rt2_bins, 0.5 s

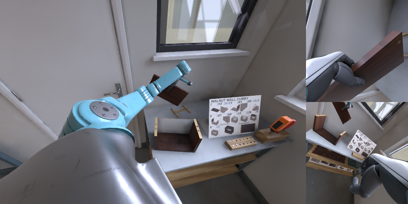R 401 -230 1124, 0 0 -100, 71 70 0, 8, tips 18 31 106, 18 64 108, 7 44 74. L 507 587 1094, -33 25 -91, -65 -76 3, 10, tips 13 -27 126, 20 -52 121, 8 -53 121. Base. Head 60 39. Camera 79 75 1488, 39 68 -62, 87 -50 0

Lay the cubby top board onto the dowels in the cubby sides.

0 128 128 128 128 128 128 233 128 128 128 128 128 128 128 128 128 141 99 178 144 178 80 255 128 128 128 128 128 128 128 128 128 128 128 128 128 128
